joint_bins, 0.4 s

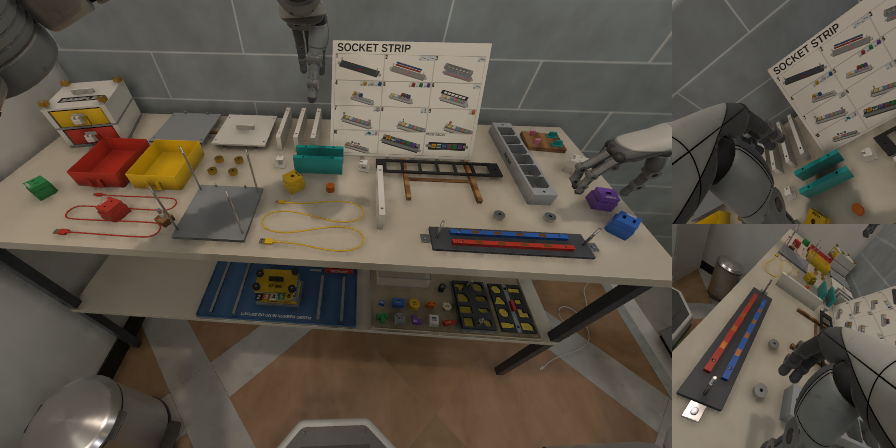R joints 42 82 -29 72 120 -90 -75, 569 -587 959, 1 0 -100, 25 97 0, 74, tips 11 6 134, 26 96 136, 7 96 135, -11 43 71. L joints 100 41 -67 78 -108 84 -122, 695 15 1138, 0 0 -100, -100 0 0, 104, tips 9 10 133, 25 -112 135, 7 -113 135, -11 -113 131. Torso joints 667. Base. Camera 133 -6 1364, 66 -2 -75, -3 -100 0

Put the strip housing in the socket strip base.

127 129 129 130 129 129 128 183 128 128 128 128 128 128 128 128 128 128 128 128 128 129 128 130 128 129 129 255 128 128 128 128 128 128 128 128 128 128 128 128 128 198 93 147
